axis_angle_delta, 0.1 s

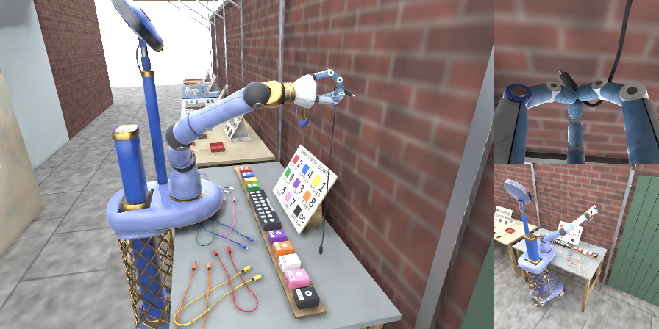R 546 -463 1490, 100 -4 3, 2 90 44, 1, tips 0 -9 131, 10 3 133, -6 2 133. Base. Camera 112 -1262 1618, 17 91 -38, 98 -19 -2

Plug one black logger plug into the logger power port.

position: 0.0 0.0 0.0; gripper: 0.2; thumb: 0.0 1.0 -0.7; index: -1.9 -0.8 -1.6; middle: 2.0 -0.9 -1.8
base: 0.0 0.0 0.0
